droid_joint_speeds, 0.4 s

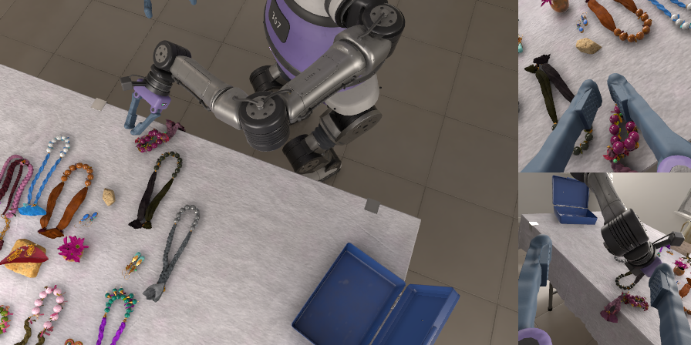R joints 28 23 -14 115 -78 71 -41, 435 -64 1017, 3 100 -7, 100 -3 0, 100. L joints 89 22 -105 93 -144 85 105, 634 142 872, 73 31 -60, 39 -92 0, 9. Torso joints 151. Camera 532 736 1825, -14 -34 -93, -92 39 0

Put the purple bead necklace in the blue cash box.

[0.00, 0.00, 0.00, 0.00, 0.00, 0.00, 0.00, 0.00, -0.05, 0.24, -0.12, 0.31, -0.26, -0.44, -0.17, 0.21, 0.000]
